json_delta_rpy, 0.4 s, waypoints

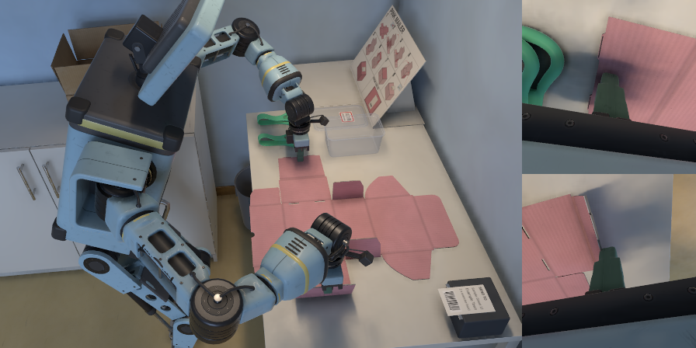R 505 -279 103, 1 1 -100, 11 -99 0, 0. L 445 302 15, 1 0 -100, 12 -99 0, 0. Base. Camera 429 -1001 1172, -7 72 -69, 100 4 -5

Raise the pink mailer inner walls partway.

{"right": {"position": {"x": -5.9, "y": 55.4, "z": 1.5}, "rotation": {"roll": 0.4, "pitch": 0.1, "yaw": 0.1}}, "left": {"position": {"x": 0.1, "y": -0.5, "z": -7.0}, "rotation": {"roll": -0.2, "pitch": 0.0, "yaw": 0.0}}}
